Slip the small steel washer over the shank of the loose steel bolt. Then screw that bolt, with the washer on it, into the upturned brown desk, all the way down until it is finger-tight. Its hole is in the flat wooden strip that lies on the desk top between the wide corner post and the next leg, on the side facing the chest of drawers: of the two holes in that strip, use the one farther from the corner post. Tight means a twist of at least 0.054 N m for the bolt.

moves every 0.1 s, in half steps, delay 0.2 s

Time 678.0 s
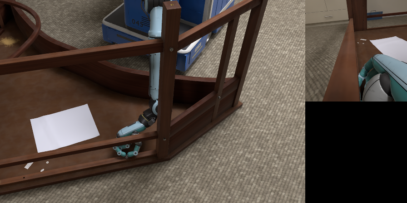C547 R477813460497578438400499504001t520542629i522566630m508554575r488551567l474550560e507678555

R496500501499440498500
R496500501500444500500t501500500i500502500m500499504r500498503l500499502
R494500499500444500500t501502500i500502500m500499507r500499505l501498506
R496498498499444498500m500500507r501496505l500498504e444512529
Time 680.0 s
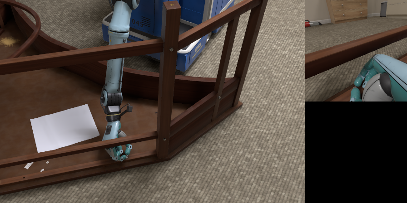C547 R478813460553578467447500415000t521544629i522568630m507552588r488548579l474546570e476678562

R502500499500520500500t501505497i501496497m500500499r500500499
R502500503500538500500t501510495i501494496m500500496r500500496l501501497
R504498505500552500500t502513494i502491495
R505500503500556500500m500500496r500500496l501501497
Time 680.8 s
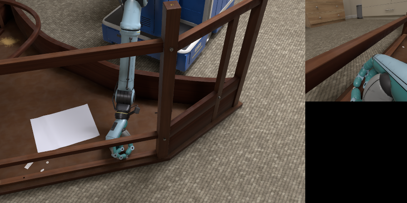C547 R478813460539578451422500437000t520544628i523566630m508552582r488548574l475548566e486677564

R507500499501568502500
R506500498501572502500m500501497r500501497l500501498
R506500498501572502500
R506500498501568502500
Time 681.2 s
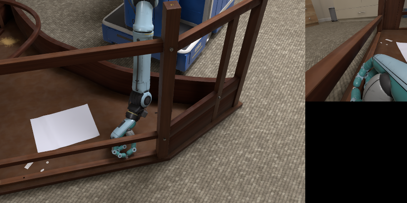C547 R478813460520578440405500469000t520544628i524565630m508552577r488549570l475548563e497675559

R506500498503554500500m500501499r499501498l500501499
hold
hold
hold
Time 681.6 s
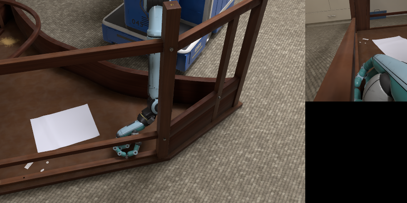C547 R478813460496578437400500507000t520543628i524565630m508553575r488550568l474549561e508679555

R499500498
hold
Rt503509496i500493496r500501500
Rt501503499i500498499r500501500
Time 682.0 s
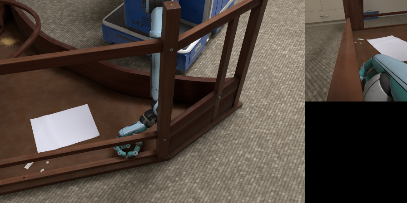C547 R478813461492579439401500513000t520543628i524565630m508554575r488550567l474550561e509680555

R498500497500494500500t500499500i500501500r500499500
R495500497498472501500r500499500
R493500495498448501500t500498500i500502500e456476512
R493500498500432500500e439476526
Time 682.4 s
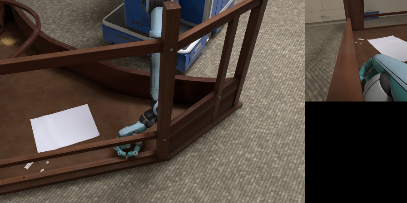C547 R478813460493579438401500511000t520543628i523565630m508554575r488550567l474550561e509679555

R494500499502430499500t500497500i500504500
R496500501502436499500t500497500
R497502502499440498500t500497500
R496502501499444498500t501500500i499502500m500499506r500500504l501498503
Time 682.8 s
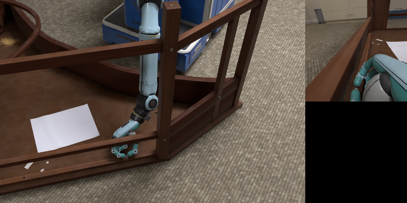C547 R478812459515579440403500475003t520540629i523569630m508554575r488550567l474550561e501676557

R496500501499444498500t501502500m500499507r500499504l500499503e442514536
R494500499500444500500i499501500m500500507r500498508l501498506e440506517
R494500499500444500500i499500500m500500507r500499506l500499503e438498496
R496500498500444500500m500499506r500500505l500499502e437496482
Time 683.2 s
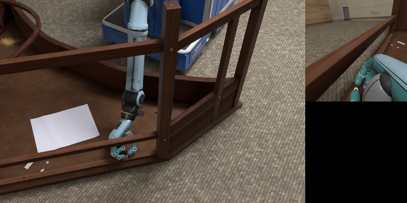C547 R478813459534579448416499445004t520540628i522571630m508553581r488549571l474549564e491677564

R497500500500444497500r500500503l500500502
R497500500500448497500
R496500501500464497500m500500501r500500502l501500502
Rr500500501l500500502
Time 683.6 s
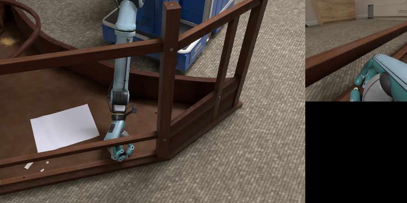C547 R478813459548579461438499422003t520540628i522571630m508552587r488548577l474547568e481677562

Rl500500502
R500498500
Rl501499501
Ri500499500
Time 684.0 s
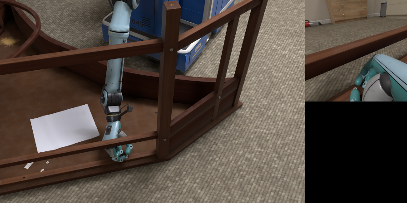C547 R478813460553578467448500415003t520540628i522571630m508552588r488548579l474547570e476678561

Rt500504500i500496500
Rt500505500i500494500
R501500502t500505500i500494500
R501500502500502500500t500499499i501494499
R500500500t500500499i500498499
